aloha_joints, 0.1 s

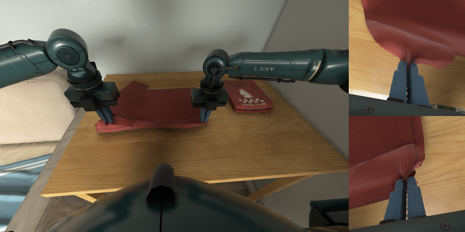R joints 98 38 -102 105 -83 83 -115, 435 -141 71, -4 0 -100, 1 -100 0, 4. L joints 93 50 -83 117 95 -97 68, 398 185 132, 1 0 -100, 1 -100 0, 4. Torso joints 261. Base. Head -4 47. Camera 109 -5 439, 68 -5 -73, -7 -100 0
[1.622, 0.868, -1.448, 2.042, 1.663, -1.695, 1.188, 0.03, 1.713, 0.664, -1.773, 1.832, -1.454, 1.450, -2.005, 0.04, 0.261, 0.000, 0.000, 0.000, -0.068, 0.818]

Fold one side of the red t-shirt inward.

[1.643, 0.810, -1.443, 1.900, 1.689, -1.733, 1.110, 0.00, 1.708, 0.626, -1.761, 1.730, -1.398, 1.496, -2.073, 0.06, 0.262, 0.000, 0.000, 0.000, -0.068, 0.818]
